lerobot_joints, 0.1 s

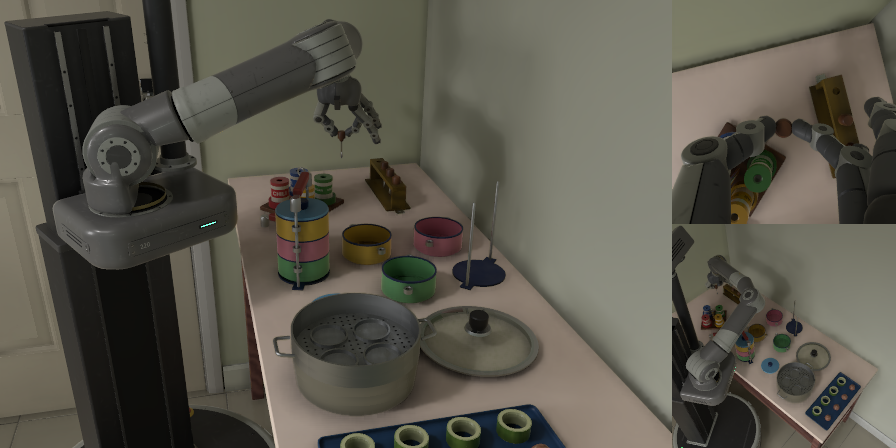R joints -58 69 79 86 127 -68 -63, -136 692 178, -27 31 -91, 73 68 1, 16, tips 0 -21 175, 30 95 176, 0 18 177, -30 95 176. Torso joints 731. Base. Camera 1144 -460 707, -68 60 -43, 66 75 -1
{"j1.pos": -58.3, "j2.pos": 68.5, "j3.pos": 79.3, "j4.pos": 85.7, "j5.pos": 127.0, "j6.pos": -67.8, "j7.pos": -62.9, "grip.pos": 11, "thumb_x.pos": 0.0, "thumb_y.pos": -21.0, "thumb_z.pos": 175.2, "index_x.pos": 30.3, "index_y.pos": 95.2, "index_z.pos": 176.5, "middle_x.pos": 0.0, "middle_y.pos": 18.4, "middle_z.pos": 177.0, "ring_x.pos": -30.3, "ring_y.pos": 94.8, "ring_z.pos": 176.2, "t1.pos": 731.3, "forward.pos": 0.0, "left.pos": 0.0, "turn_left.pos": 0.0}

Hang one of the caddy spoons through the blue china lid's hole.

{"j1.pos": -54.5, "j2.pos": 68.1, "j3.pos": 82.4, "j4.pos": 93.4, "j5.pos": 128.5, "j6.pos": -67.6, "j7.pos": -67.0, "grip.pos": 1, "thumb_x.pos": 0.0, "thumb_y.pos": -12.9, "thumb_z.pos": 172.6, "index_x.pos": 30.3, "index_y.pos": 95.1, "index_z.pos": 176.6, "middle_x.pos": 0.0, "middle_y.pos": 6.1, "middle_z.pos": 172.6, "ring_x.pos": -30.3, "ring_y.pos": 94.5, "ring_z.pos": 176.3, "t1.pos": 731.5, "forward.pos": 0.2, "left.pos": 0.0, "turn_left.pos": 0.0}
